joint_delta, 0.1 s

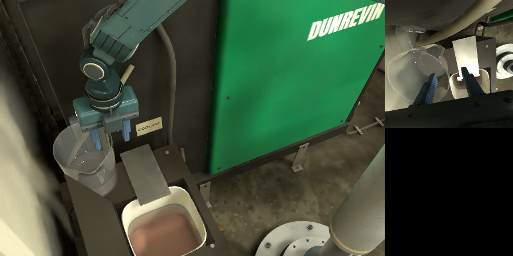R joints -10 74 72 -3 31 56, 561 106 142, 4 5 -100, -71 -70 -6, 50. Camera 246 486 821, 20 -56 -81, -93 -36 1

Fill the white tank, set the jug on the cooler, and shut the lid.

R502541463500495497500
